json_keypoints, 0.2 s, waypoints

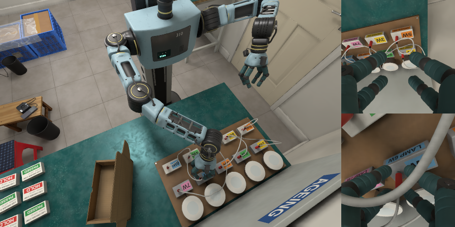R 670 -115 74, 31 -18 -93, 49 87 -1, 15, tips 19 -16 131, 19 15 131, -19 16 132, -19 -16 131. L 444 245 252, 48 -13 -87, 25 97 0, 27, tips 19 22 131, 19 -22 131, -19 -22 131, -19 22 131. Base. Camera 692 -291 816, -41 22 -88, 44 90 2
{"right": {"points": [632.9, -93.4, 186.2, 661.1, -130.3, 74.1, 678.4, -99.8, 73.9], "thumb": [18.6, -15.8, 131.1], "index": [18.6, 15.4, 131.3], "middle": [-18.6, 15.8, 131.5], "ring": [-18.6, -15.8, 131.2]}, "left": {"points": [386.6, 260.2, 356.1, 449.7, 268.1, 251.5, 437.9, 222.2, 251.7], "thumb": [18.6, 21.6, 131.4], "index": [18.6, -22.0, 131.2], "middle": [-18.6, -22.3, 130.9], "ring": [-18.6, 22.4, 131.0]}, "base": [0.0, 0.0, 0.000]}

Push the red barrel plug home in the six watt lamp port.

{"right": {"points": [635.2, -93.6, 182.5, 665.7, -126.2, 70.4, 678.2, -104.2, 70.3], "thumb": [18.6, -10.8, 131.1], "index": [18.6, 10.4, 131.3], "middle": [-18.6, 9.8, 131.5], "ring": [-18.6, -10.8, 131.2]}, "left": {"points": [386.6, 260.2, 356.0, 449.7, 268.1, 251.5, 437.8, 222.1, 251.7], "index": [18.6, -21.3, 131.4], "middle": [-18.6, -22.4, 130.9], "ring": [-18.6, 22.5, 130.9]}, "base": [0.0, 0.2, -0.001]}
